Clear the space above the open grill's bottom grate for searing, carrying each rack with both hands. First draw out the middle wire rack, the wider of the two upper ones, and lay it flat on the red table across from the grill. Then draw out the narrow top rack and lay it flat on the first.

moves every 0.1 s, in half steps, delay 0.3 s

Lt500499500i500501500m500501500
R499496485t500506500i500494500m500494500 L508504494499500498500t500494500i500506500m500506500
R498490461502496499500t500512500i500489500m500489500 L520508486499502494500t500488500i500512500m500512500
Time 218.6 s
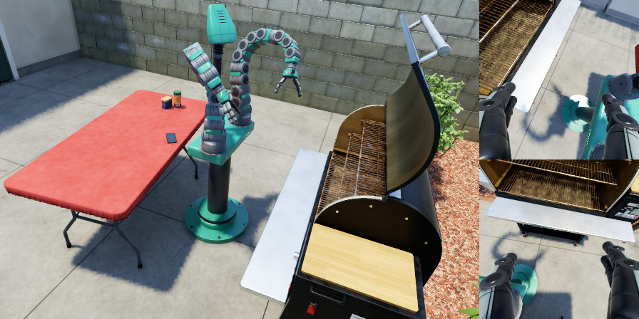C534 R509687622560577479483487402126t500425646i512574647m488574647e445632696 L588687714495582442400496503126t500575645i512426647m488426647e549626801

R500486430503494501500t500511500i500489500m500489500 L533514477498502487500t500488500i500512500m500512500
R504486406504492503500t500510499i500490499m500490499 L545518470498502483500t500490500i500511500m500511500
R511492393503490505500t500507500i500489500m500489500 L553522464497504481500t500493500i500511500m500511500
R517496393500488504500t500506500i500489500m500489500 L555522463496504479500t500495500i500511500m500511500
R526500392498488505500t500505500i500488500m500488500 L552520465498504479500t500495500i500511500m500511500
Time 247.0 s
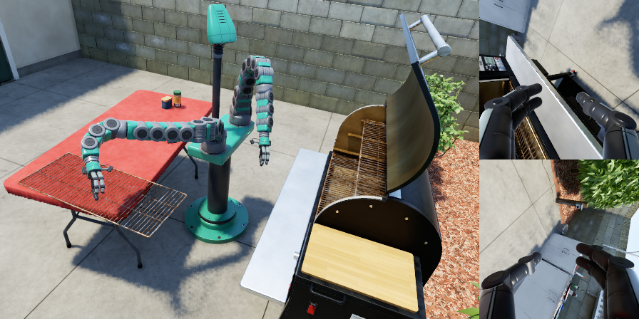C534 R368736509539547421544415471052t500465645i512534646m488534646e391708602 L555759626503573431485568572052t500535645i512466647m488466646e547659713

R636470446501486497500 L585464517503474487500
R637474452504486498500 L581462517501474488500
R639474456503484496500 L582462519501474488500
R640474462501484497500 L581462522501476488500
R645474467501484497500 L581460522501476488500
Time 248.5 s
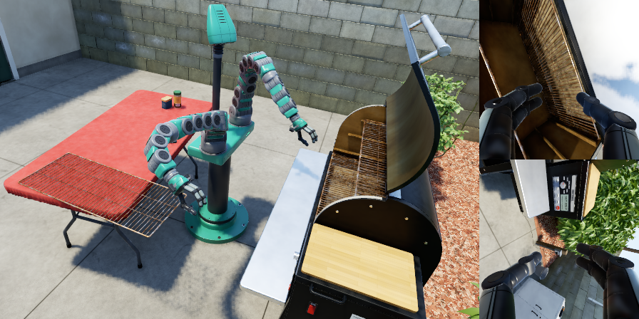C534 R479716478571546447546413485052t500465645i512534646m488534646e447684577 L620728643561564454463575555052t500535645i512466647m488466646e545649717

R647482515502488495500e571478493 L565464534497478490500
R646482518502490495500e572478497 L564462537495478489500
R644480523501490493500e574482500 L561462536494478488500
R646484527503490492500e579488500 L558464535494478488500
R645486529503490492500e578490503 L556464539494480488500
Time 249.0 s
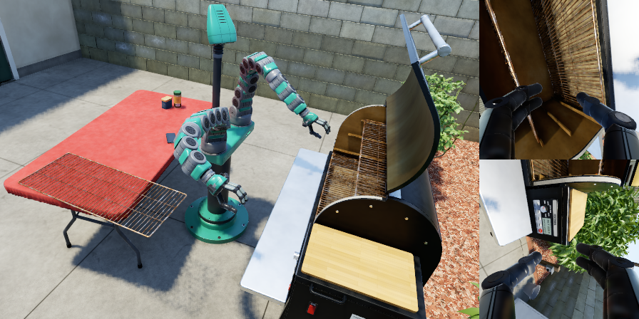C534 R519711480578544456544411489052t500465645i512534646m488534646e466678574 L638718652574557465459580544052t500535645i512466647m488466646e548648716

R645486534502490495500 L555464542493480490500
R643486539502492495500 L557466541493480490500
R643486542503494492500 L560470539494480488500
R640488545503494492500 L565476539494480488500
R640490550504492491500 L566484538493482490500
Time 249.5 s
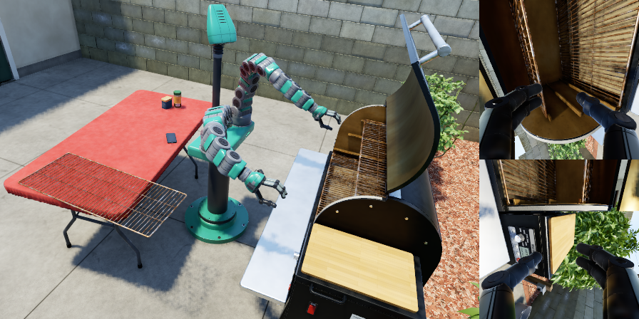C534 R558707487584540464539409491052t500465645i512534646m488534646e487674574 L654708662585548477460586531052t500535645i512466647m488466646e550650714

R638492555504494491500 L572490540493482490500
R633494558503494492500 L571492538493484490500
R610494552503496492500 L560496530494488492500
R581496540502498495500 L544500525495490494500
R542496521 L523502515
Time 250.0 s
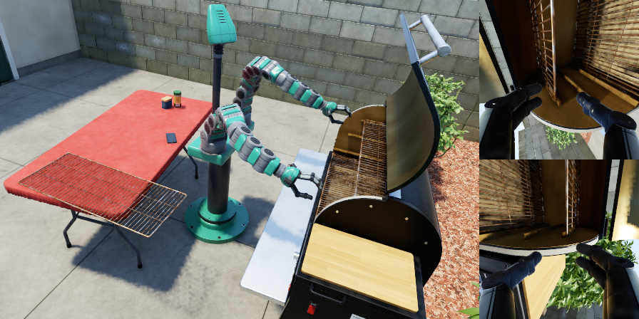C534 R595703500589535470533406490052t500465645i512534646m488534646e509673578 L672703673591539490463591519052t500535645i512466647m488466646e558654712

R515498508499498498500
hold
hold
R520510499498502496500 L520510499
R543522496498504492500 L542522499499502498500
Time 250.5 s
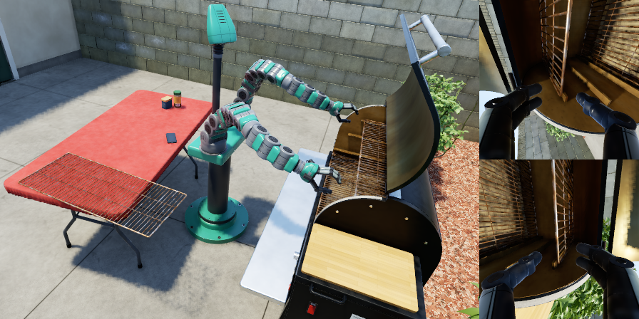C534 R613702508591532473530405490052t500465645i512534646m488534646e520673582 L682702678593535496465593513052t500535645i512466647m488466646e564658711

R571532498496504488500 L563530500498502496500
R584530498493506486500t500503500i500497500m500497500 L571528498496502493500t500497500i500503500m500503500
R592528496492508484500t500504500e574558505 L578528499496504493500t500496500
R592528491495506485500t500513497i500490498m500490498 L582528499496504493500t500487497i500510498m500510498
R583524482495506487500t500503500i500496500m500496500 L580520495495504491500t500496500i500504500m500504500
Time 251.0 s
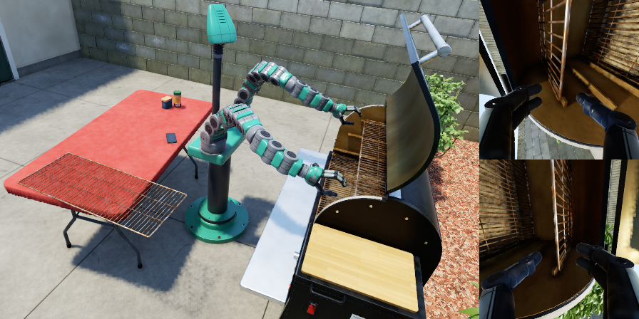C534 R621706508592526471525404491052t500465645i512534646m488534646e526679582 L689706678594534495466593513052t500535645i512466647m488466646e571662711

R574514478494504488500t500505500i500494500m500494500 L577512497495504491500t500494500i500507500m500506500
R565510478495504489500t500502502i500497501m500497501 L569510494496504493500m500503501
R555504481495502489500i500496501m500496501 L558504495498502492500t500497501m500504501
R532500488t500504500i500496500m500496500 L534500496t500496500i500505500m500504500
Rt500504500i500495500m500496500 Lt500496500m500505500
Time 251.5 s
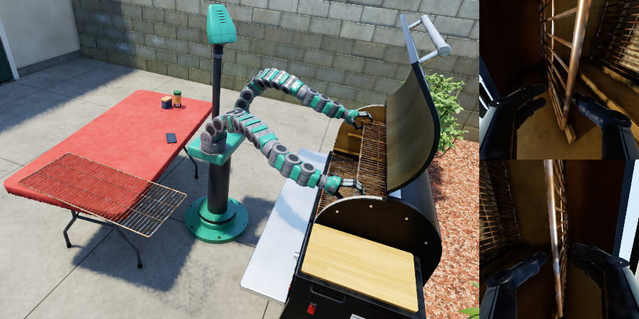C534 R644712504593514466513401495038t500472645i512527646m488527646e545697581 L710712676596528492472596510037t500527645i512473646m488473646e591675713

R499492498t500509497i500494498m500493498 L501494502t500493498i500506499m500506499
Rt500502500i500498500m500498500 Lt500499500i500501500m500502500
R500500500t500504500i500496500m500496500 Lt500497500i500504500m500504500
Ri500497501m500497501 Lt500498501i500504500m500504500
Rt500504500i500496500m500496500 L500500500i500504500
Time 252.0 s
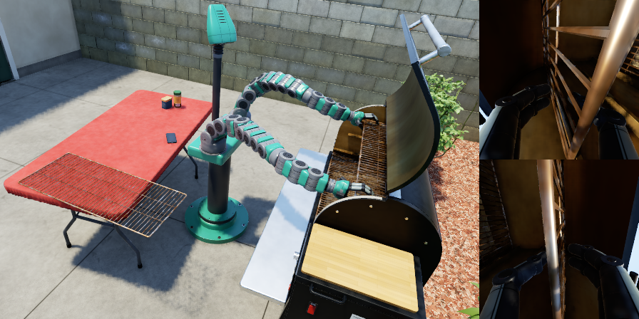C534 R651712501593509465508400497025t500479645i512521646m488521646e552707579 L718712676596525491476597510024t500521645i512480646m488479646e599680715

Rt500504500i500496500m500495500 Lt500496500i500504500m500504500
Rt500504500i500495500m500495500 Lt500496500i500504500m500504500
Rt500504500m500495500 Lt500496500i500504500m500504500
Rt500504500i500495500m500495500 Lt500496500i500504500m500504500
Rt500504501i500495500m500501500 Lt500496500i500499500m500504500
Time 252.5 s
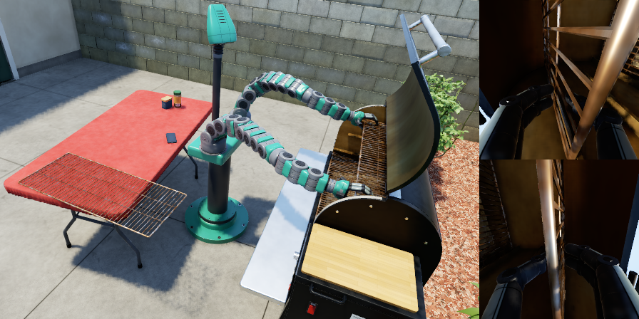C534 R651712501593509465508400497015t500484645i512516646m488516646e552707579 L718712676596525491476597510016t500517645i512485646m488484646e599680715

Rt500504501i500500499m500501500 Lt500496500i500499500m500504500
Rt500504500i500501499 Lt500501500m500502500
Rt500510495i500489496m500489496 L500500500t500489495i500510496m500509496
Rt500521487i500479491m500479491 Lt500477487i500520491m500518491
Rt500529480i500472486m500472486 Lt500469481i500525488m500524487
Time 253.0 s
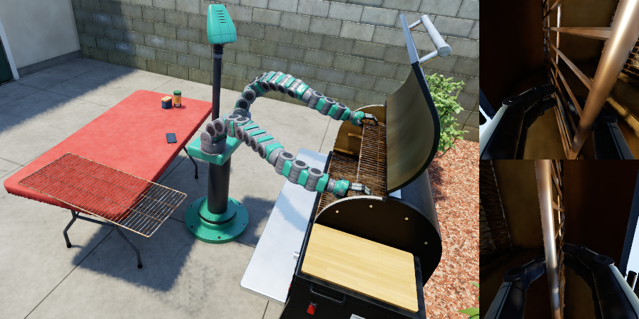C534 R651712501593509465508400497007t500489646i512513647m488514647e552707579 L718712676596525491476597510008t500512646i512486647m488489647e599680715

Rm500475487 Lt500471481
Ri500474487m500475487
hold
Lt500472482m500523488
hold
R498500501 L496498502
R490492503 L488490504500500500500
R479480506 L479480506497502499500
R463460512503500505500 L463460512499502503500
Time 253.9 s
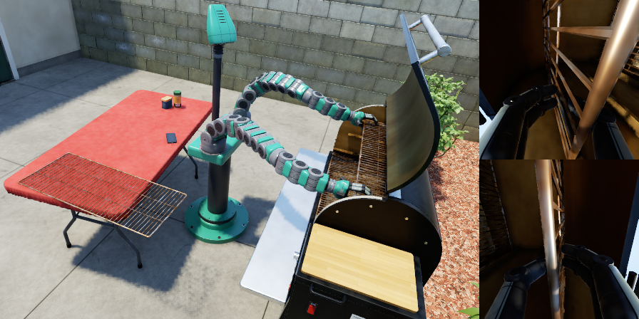C534 R651712501593508465508400497002t500492645i512511646m488511646e552707579 L718712676597525491476597509003t500510644i512489645m488491646e599680715

R453448517505498511500 L453448517501502506500
R442440518505498513500 L444438517501504506500
R439436522504498512500 L441436521500504504500
R439440522505500511500 L439438522499504503500e438428520
R439438522505500511500 L438438523499504503500e438430525
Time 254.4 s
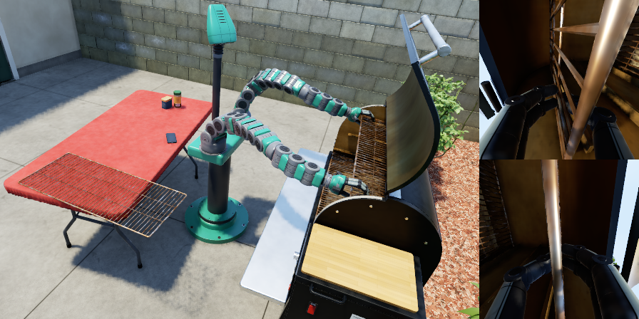C534 R645706504593512466511401495002t500491645i512510646m488510646e546696581 L711706678596526490475596509002t500511644i512491645m488491646e590672715

R438436523503498510500 L438438523499506503500e438436529
R438440523503498510500 L438438523498506501500m500524486e439440535
R436438524505498509500 L438440523498508501500
R433446523505498511500t500526484i500472485m500474486 L436444524498508501500t500474484m500526485
R429458527504498512500 L431456528498506505500
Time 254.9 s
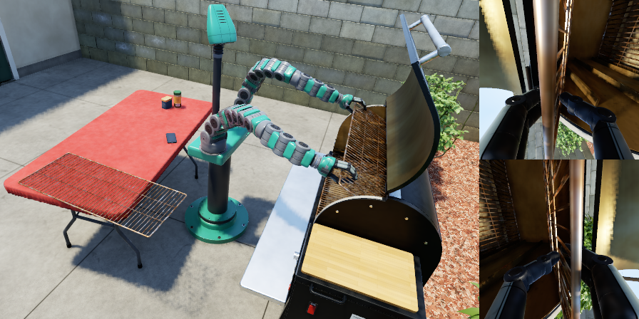C534 R629691510592523467521403492001t500492644i512511647m488511647e532673586 L695690684595528485473596511002t500509643i512490646m488490646e574655720

R422468528503500510500 L424468527500506509500t500475486i500523487
R422468528503500505500 L422472528500506509500
R422456528501498502500 L422458528498506505500
R423452530 L422450531
R421448529500498500500t500525485i500472484m500473485 L419450530498504501500
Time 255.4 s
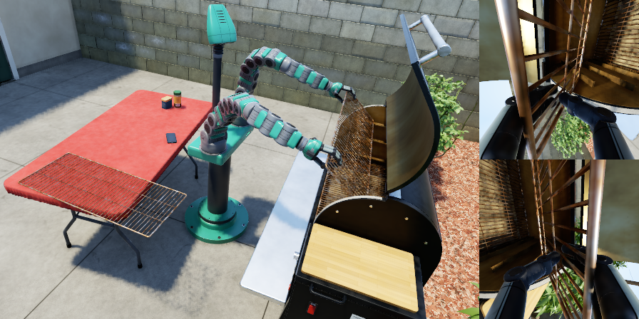C534 R611679516589533469531406488001t500493643i512512647m488512647e517657593 L678679691592532479470595512002t500508642i512490646m488489647e559640733

R413448531500500500500 L414448530e429468568
R408462527 L412458525498504501500
R399472513502502499500 L420470505498508501500
R394488491503504501500e433482514 L432484476498512501500t500476486i500524487m500527484
R394492478502508499500 L444488457498514501500
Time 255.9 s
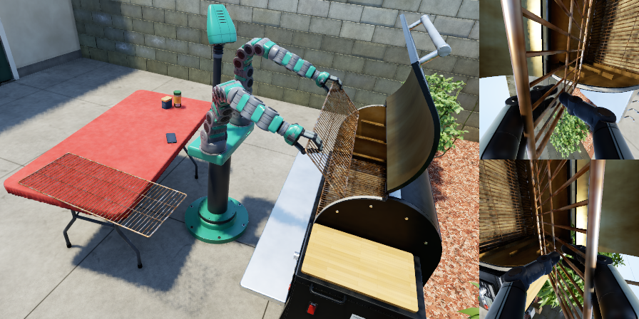C534 R590668524588536470533407488001t500493643i512512647m488511647e500645602 L656668699590535475467594513002t500508643i512490646m488489647e542629750

R394494469500510500500 L454490445498514501500
R396494468500508500500 L458492440499514503500
R394496469502510499500 L459494438499516503500
R392498469502510499500 L458500439496518502500
R394500473500510500500 L458506440496516500500
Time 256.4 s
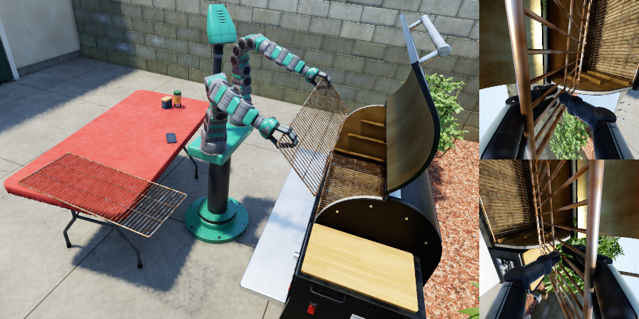C534 R563665523586537465534407484001t500493643i512512647m488511647e482640607 L639664693587537467466593516002t500508643i512490647m488489647e532626758

R394506473499512503500i500471483m500473484 L459512438496516500500
R395508475499512503500 L462516434496518502500
R395510475500512500500 L463520436496518505500
R394510478500512500500t500524486 L462520434495518503500t500476487i500524486m500527484e512506483
R394510482501512502500 L460520435496518502500e510506479
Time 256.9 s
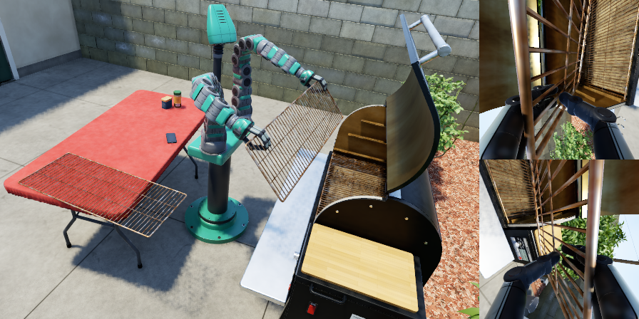C534 R534666515581540458535408480001t500493643i512512647m488511647e467641607 L628665677581539456466592520002t500509643i512490647m488489646e531626755

R395510484501512502500 L459522438497518504500
R393510485498512501500 L459522438497518504500
R393508487498512501500 L457520437496516502500
R392508490498512501500 L455520438495516503500
R392508490498512501500 L452520437495518503500
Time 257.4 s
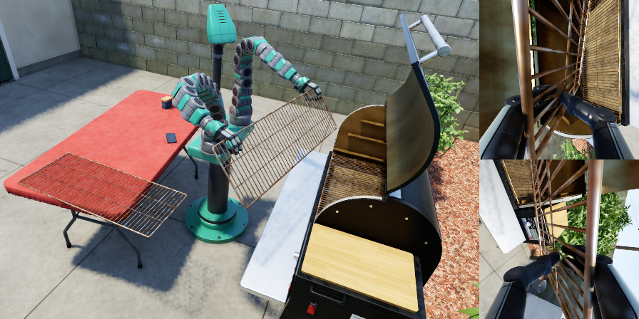C534 R506669509575543449535410475002t500493643i512511647m488511647e453643608 L618671659572542444466591524002t500509643i512490647m488490646e534628749

R394510494498512501500 L453520439496518502500t500476487i500525485
R393512496500512500500e451508509 L453520439497518504500
R393512501500512500500 L452522441497518504500
R393514501501512502500 L449524440495518503500
R394512503498512501500 L449522443495516503500
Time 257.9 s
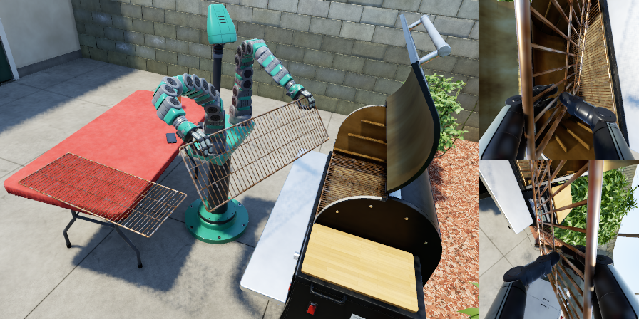C534 R477672506567544441534410472002t500492643i512511647m488511647e440646610 L606677642562543434467590528002t500509643i512490647m488490646e533630742

R393514505498512501500 L447522444496516502500
R391510511498512501500 L446522447496518502500
R395510513498512501500t500524487i500471482m500472484 L444522448496518502500
R394512516497514499500 L442524449495518503500
R393514519497512499500 L442524449495516503500
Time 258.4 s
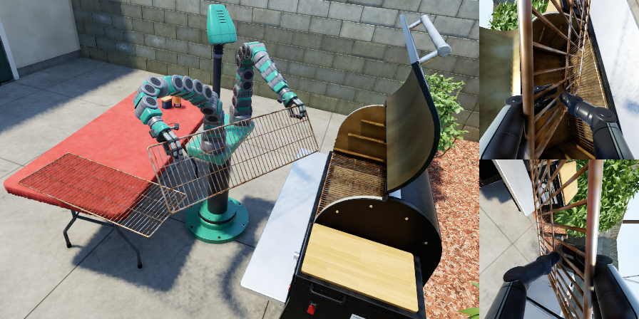C534 R449676507559546434533411468002t500492643i512511647m488511647e427649613 L592684627551544426468589532002t500509643i512490647m488490646e533634733

R395514522498512501500 L442524451496516502500
R399512522498512501500e456516520 L442522456496516502500
R418510519497510499500 L451518465496514502500
R437510517497508499500 L462514474496512502500
R469504509 L479508486496508502500t500476488i500526484
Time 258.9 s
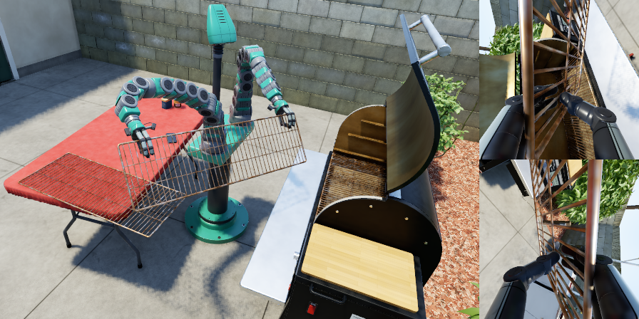C534 R423680511551546428530411465002t500492643i512511647m488511647e416655617 L579691614540544420471589535002t500509643i512490647m488490646e531638725

R488500504
R500498500499500498500
hold
R503496501t500523488i500470482
R498498501 L497498499
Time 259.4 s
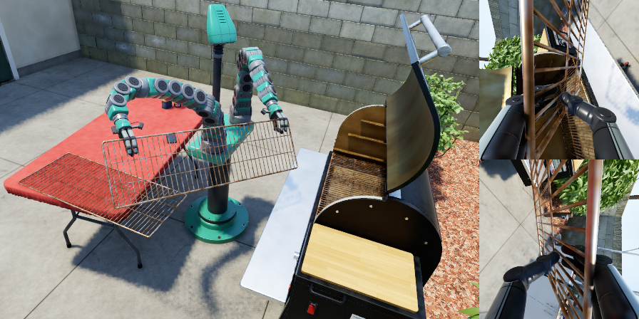C534 R406682515545547424528412463002t500492643i512511647m488511647e410657620 L569695607532544416473589537002t500510644i512490647m488491646e530640721

R478500509497502499500 L487504491496504502500
R452506520497506499500 L471510483496508502500
R424510532497510499500 L455518473496512502500
R408514540498512501500 L443524466496514502500
R399514545498512501500 L435528466496516502500
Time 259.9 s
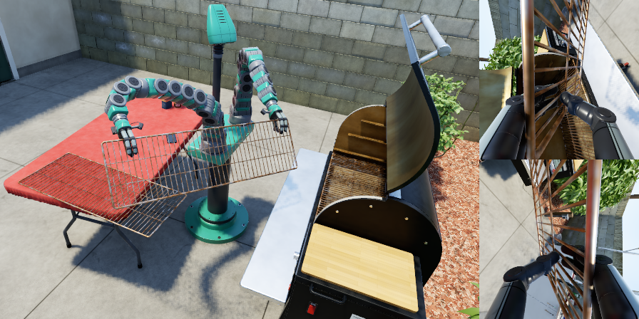C534 R405683515544547424528412462002t500492644i512511647m488511647e410657620 L568696606531544416472589537003t500510644i512490647m488491646e530640721

R398514547496514500500e459524530 L434528466496518502500
R399518549496514502500e460524532 L434528466497518504500
R403518552498514501500e463526528 L434532466497518504500
R404522553498514501500e464532525 L433536465496518505500
R406526553498514501500e465534524 L433538465496518505500
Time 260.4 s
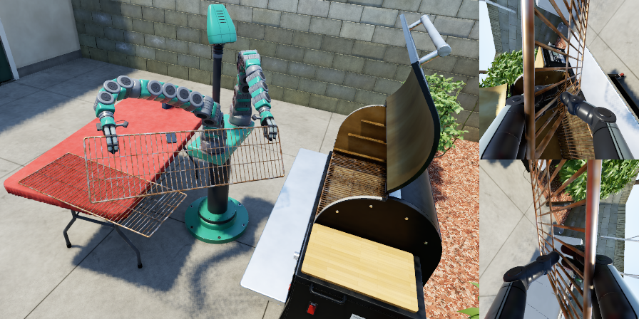C534 R381687525535547419525412460002t500492644i512511647m488511647e401662626 L553703598520544413476589539003t500510644i512490647m488491646e526644714

R407526556496514502500e465534524 L432538467497518504500
R409520560496514502500t500523488i500470481m500472483e467534528 L432536472497518504500
R411516568496514502500e467530532 L432536476496518505500
R415512570497514504500e465512547 L432536481496518506500e477528473
R416504574498514505500e466498556 L429538484496518506500i500527483e476526474
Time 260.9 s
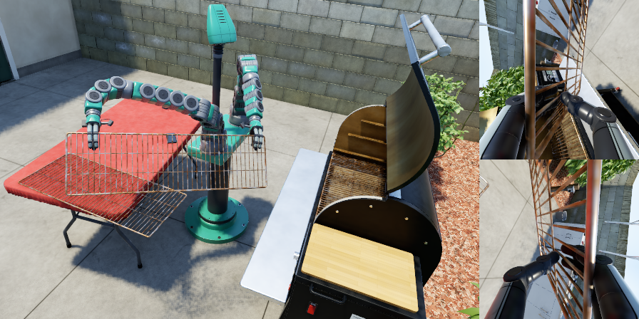C534 R356694539523547415522412457002t500492644i512511647m488511647e392670632 L535713589505544410479588542003t500510644i512490647m488491646e524651706

R418496578498514505500e467504550 L427540488497516508500e477526476
R418496578498514505500e469516540 L425536489497516508500e479526477
R419496579498514505500e468520539 L425532489497518508500e481524476
R424500584498514505500e469506554 L427532492497518508500
R427500586496514505500e472496564 L428530494497516508500
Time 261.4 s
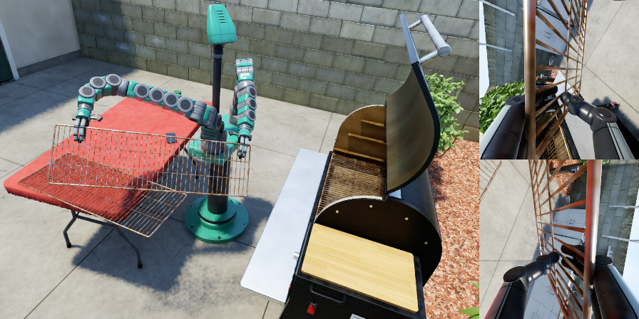C534 R333697558510548413519413455002t500492644i512511647m488511647e383674643 L516724584490543410481588544003t500510644i512490647m488491646e518658698

R432498591496514505500e475502565 L429528498496516506500
R437500593497514504500e476514555 L433526500496516505500
R441504595496514502500e476520555 L434520502496518505500
R442506597494514501500t500522489i500470480e477516561 L434514502496518505500
R444510598494512501500e480500575 L437510503495516503500
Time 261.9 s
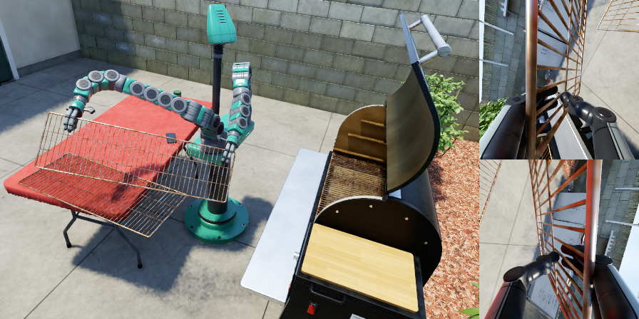C534 R313697580496547412517414453002t500492644i512511647m488511647e375676656 L496733582475542413483587546003t500510644i512490647m488491646e512665693

R447512599496512500500e480500575 L440508506494516501500
R453514602495512498500e483516567 L442506509494516501500
R455514601493512499500e483528563 L443506511494516501500
R456520603493512499500e483532563 L445506515494516501500
R461528603492512497500e483532565 L448506517494516501500
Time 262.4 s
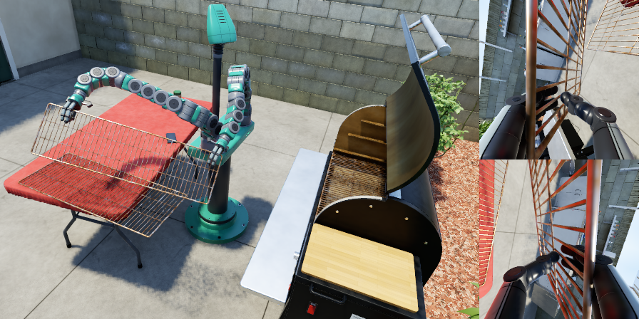C534 R297700605485546412512413452002t500492644i512511647m488510647e370678672 L479737583462539416488588546003t500510644i512490647m488491646e506669690

R466532605492512497500e487534567 L451504518493516499500
R471534602493510495500e487532567 L455502516493516499500
R471542598493510495500 L453504513492516497500
R467552589491510496500 L448508508492514497500t500476488i500528482m500524486
R458568571490508494500 L443520502492514497500
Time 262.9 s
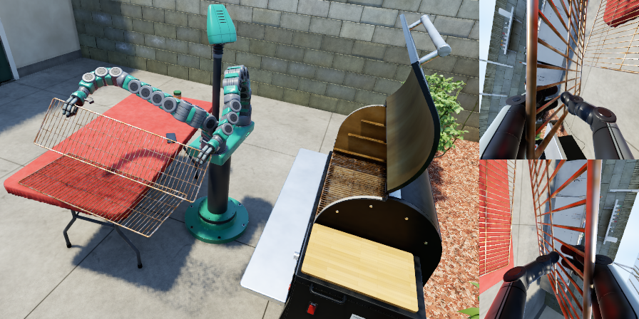C534 R286707632475542413505411455002t500492644i512511647m488510647e366686688 L465739587452536420495590544003t500511644i512490647m488491646e500672690

R450582552492506493500 L437534496492514497500
R452592538495504494500 L439546491495512498500
R458598528493504495500 L445552485495510498500
R471596515493506495500 L460554478495510498500
R485592501493506495500 L474552471495510498500
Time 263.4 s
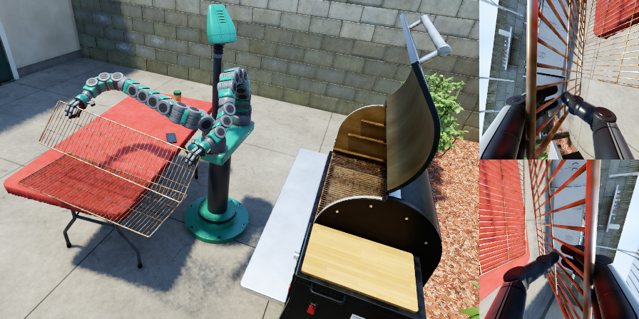C534 R276722653470539413497408460002t500491644i512511647m488510647e359699702 L451744589444534425504592539003t500511644i512490647m488492646e493678688

R490586480494502496500 L484544459493506499500
R490586458492500497500 L488546450492504497500
R489578438492498497500 L491540442492502497500
R490570431492498497500 L493538443493500499500
R488570432494498496500 L494536449493500499500
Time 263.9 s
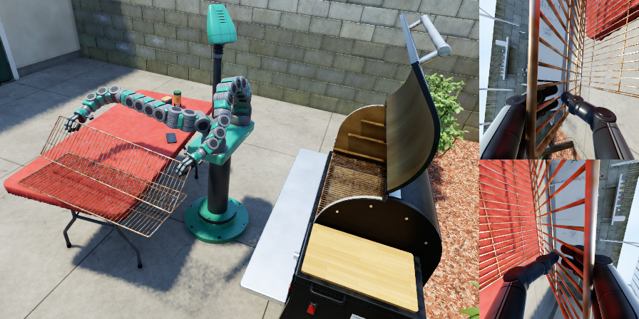C534 R268748656468538413490407464002t500491644i512511647m488510647e353716704 L440758582440534428510593536003t500511645i512490647m488492645e490692678

R489568434492498497500 L496536453493500499500
R495564455496498497500 L498540470492500502500
R503558483507498496500e496546479 L506550495495502503500
R510554511517500494500 L511554517497504504500
R514548522524500490500 L515550529499504503500
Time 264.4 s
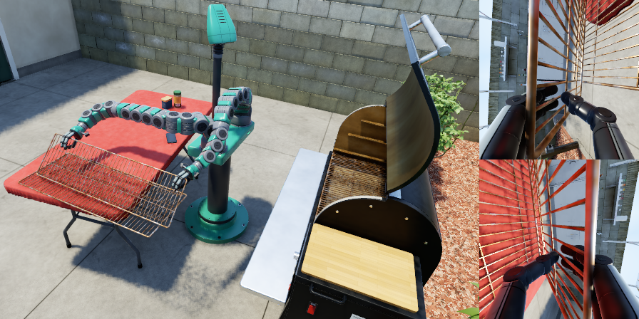C534 R265768640470534411487406468002t500491644i512510647m488510647e347731695 L438769567441532426513594531003t500511645i512490647m488492645e492707667

R514546524521498489500 L516548532501506502500t500474486m500521488
R513554525514496493500 L515554529t500473485i500525483
R513554520507496496500t500527486i500474484m500476486 L511552521501504502500
R508542516504498498500t500529484m500477486 L506540517501504502500
R505524509 L504524512t500471484i500522486m500519490
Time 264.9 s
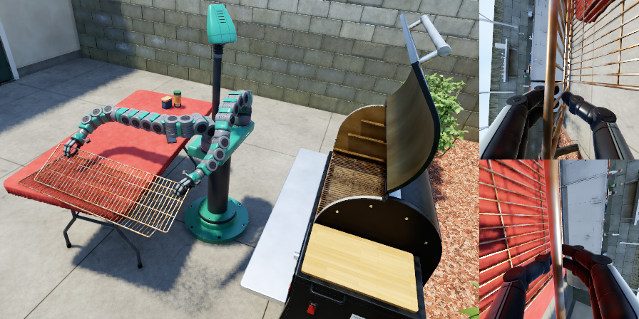C534 R267782642473549417481413455002t500488646i512507645m488508645e347738692 L440782571438530427512595529002t500512646i512492645m488493644e495717665

Rt500530483i500477486m500479488 L501512506
hold
R501498497 L500500500i500520487m500518491
Rt500529484i500478487m500480489
R500500496t500515494i500489495m500490496
